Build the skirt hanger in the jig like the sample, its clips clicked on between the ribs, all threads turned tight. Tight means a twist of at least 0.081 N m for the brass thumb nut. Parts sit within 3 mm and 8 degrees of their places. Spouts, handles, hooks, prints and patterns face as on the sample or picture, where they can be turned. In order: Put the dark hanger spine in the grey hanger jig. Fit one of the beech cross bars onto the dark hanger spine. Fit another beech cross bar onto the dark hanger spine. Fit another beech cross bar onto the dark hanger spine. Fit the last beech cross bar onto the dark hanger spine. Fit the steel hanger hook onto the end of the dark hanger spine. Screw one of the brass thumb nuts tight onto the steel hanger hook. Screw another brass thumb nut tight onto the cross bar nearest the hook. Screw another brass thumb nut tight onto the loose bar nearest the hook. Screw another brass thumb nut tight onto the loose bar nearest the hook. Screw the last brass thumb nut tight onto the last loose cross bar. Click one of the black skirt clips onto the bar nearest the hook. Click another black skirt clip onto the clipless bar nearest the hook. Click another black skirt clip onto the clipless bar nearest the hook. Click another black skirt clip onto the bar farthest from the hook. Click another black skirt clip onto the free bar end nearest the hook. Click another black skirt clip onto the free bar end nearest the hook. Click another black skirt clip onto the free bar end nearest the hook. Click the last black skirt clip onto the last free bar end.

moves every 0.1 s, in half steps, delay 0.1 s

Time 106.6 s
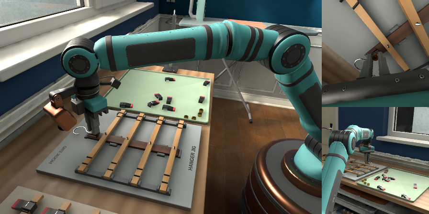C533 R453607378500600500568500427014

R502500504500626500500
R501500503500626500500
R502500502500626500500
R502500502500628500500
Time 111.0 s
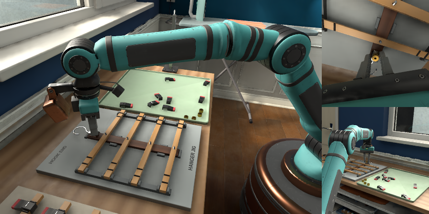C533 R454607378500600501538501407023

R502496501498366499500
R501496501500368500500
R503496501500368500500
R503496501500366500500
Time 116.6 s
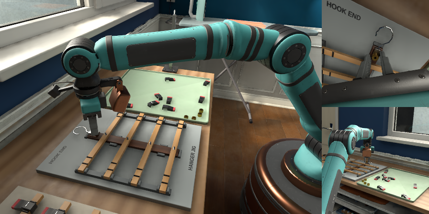C533 R453607378500600500463500593023

R502498501500412500500
R502498501500380500500
R502498501500368500500
R501496501500366500500
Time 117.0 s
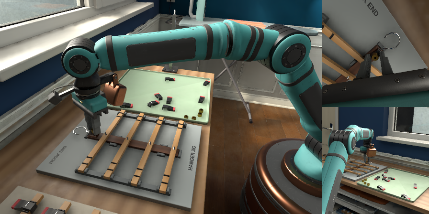C533 R453607378500600500421500561022

R503496501500366500500
R503496501500366500500
R502496502500366500500
R502498502500366500500
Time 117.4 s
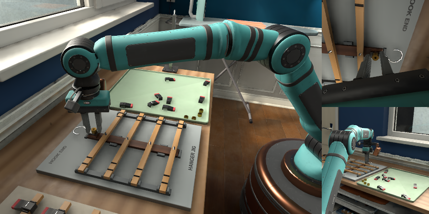C533 R453607378500600500404500472022

R502498501499366502500
R504496502499366502500
R503494503499368502500
R501496502500368500500
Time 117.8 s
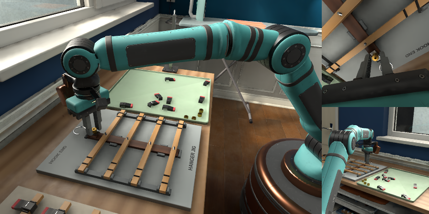C533 R453607378500600500447500415022

R501498502500366500500
R502498501500366500500
R502496502500366500500
R502494500500366500500
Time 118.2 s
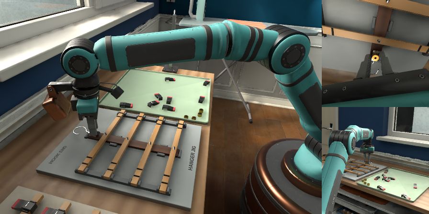C533 R453607378500600500527500404022

R502496501500366500500
R502498501498366499500
R503496503499366499500
R501496502498366501500
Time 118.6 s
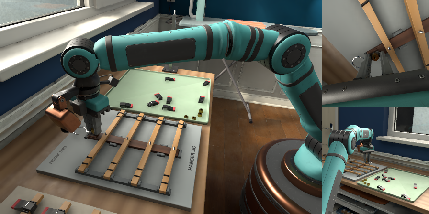C533 R453607378500600500590500455022

R503496501498368501500
R502496502500368500500
R502498502500366500500
R502498501500366500500
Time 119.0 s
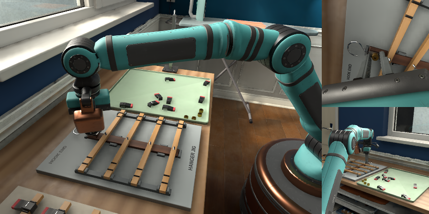C533 R453607378500600500593500536022

R502496501500366500500
R502496501500366500500
R501496502500374500500
R503498501500414500500
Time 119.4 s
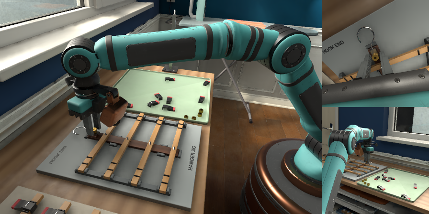C533 R453607378500600500527500596022

R502496501500458500500
hold
R502496502500498500500
hold
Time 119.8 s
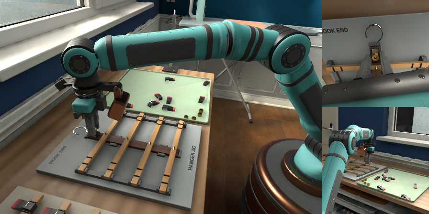C533 R453607378500600500508500600022

R502496502500500500488
R502496502
hold
hold
R502496502500526500500
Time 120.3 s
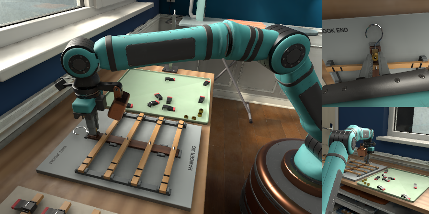C533 R453607378500600500508500600014

R502496502500570500495
R502498502500608500500
R502496501500626500500
R503496501500632500500
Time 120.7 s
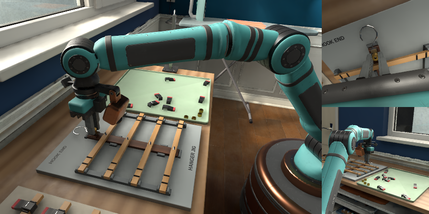C533 R453607378500600500542500591014

R501496502500634500500
R501496501499634501500
R502496501499634502500
R503496503500632500500
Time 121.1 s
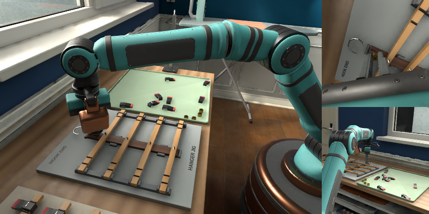C533 R453607378500600500595500531014

R502496502500632500500
R502496502500634500500
R503496501500634500500
R503496501500634500500
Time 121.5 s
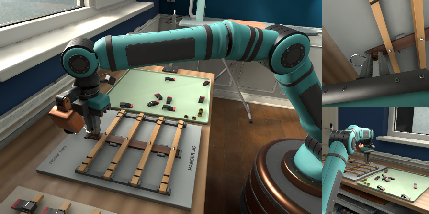C533 R453607378500600500581500442014

R503496503500634500500
R503496502500634500500
R504496502500634500500
R502496502502632498500
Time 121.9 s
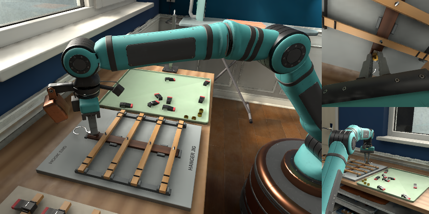C533 R453607378500600499521499402014

R502498502502632498500
R502498502500634500500
R503496501500634500500
R501496502500618500500
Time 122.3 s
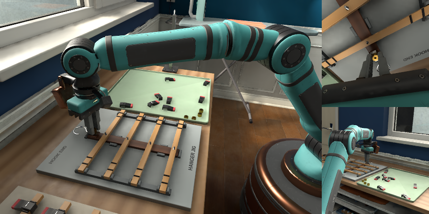C533 R453607378500600500442500418014

R501496501501586499500
R502496501500560500500
R504496502500548500500
R504496501500544500500
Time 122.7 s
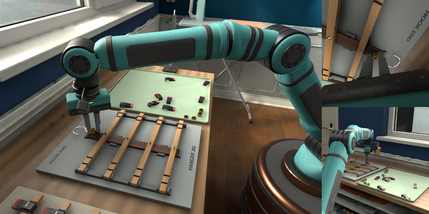C533 R453607378500600500405500469014

R501496502500544500500
R502496502500556500500
R502496502500586500500
R502496502500614500500
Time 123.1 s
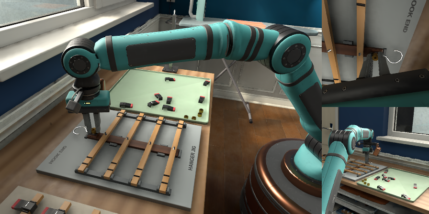C533 R453607378500600500400500494014

R502496502500628500500
R502496501500632500500
R503496501500632500500
R501496502500612500500
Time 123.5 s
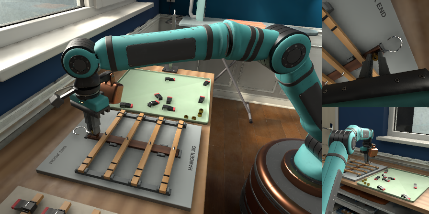C533 R453607378500600500430500571014

R503496503500570500500
hold
hold
hold
